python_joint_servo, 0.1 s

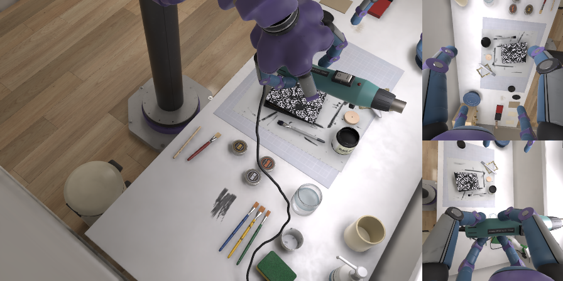R joints 87 2 36 87 -143 96, 809 -156 521, 15 47 -87, 89 -45 -9, 49, tips 0 -34 177, 33 -4 177, -6 35 177, -34 6 176. L joints 89 -4 27 64 -152 133, 793 198 468, 4 -1 -100, -43 -90 -1, 195, tips 0 110 179, 110 0 179, 0 -110 179, -110 0 179. Camera 1039 -593 1059, -36 32 -88, 62 78 3
right.servo_j([1.514, 0.035, 0.621, 1.518, -2.492, 1.676])
right.gripper.move(0.049)
right.move_thumb(0.000, -0.034, 0.177)
right.move_index(0.033, -0.004, 0.177)
right.move_middle(-0.006, 0.035, 0.177)
right.move_ring(-0.034, 0.006, 0.176)
left.servo_j([1.560, -0.077, 0.476, 1.112, -2.651, 2.314])
left.gripper.move(0.195)
left.move_thumb(0.000, 0.110, 0.179)
left.move_index(0.110, 0.000, 0.179)
left.move_middle(0.000, -0.110, 0.179)
left.move_ring(-0.110, 0.000, 0.179)

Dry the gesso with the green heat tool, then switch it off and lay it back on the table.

right.servo_j([1.560, 0.082, 0.605, 1.510, -2.552, 1.669])
right.gripper.move(0.034)
right.move_thumb(-0.002, -0.016, 0.168)
right.move_index(0.008, 0.016, 0.163)
right.move_middle(0.016, 0.012, 0.164)
right.move_ring(-0.011, -0.016, 0.164)
left.servo_j([1.560, -0.078, 0.476, 1.112, -2.652, 2.315])
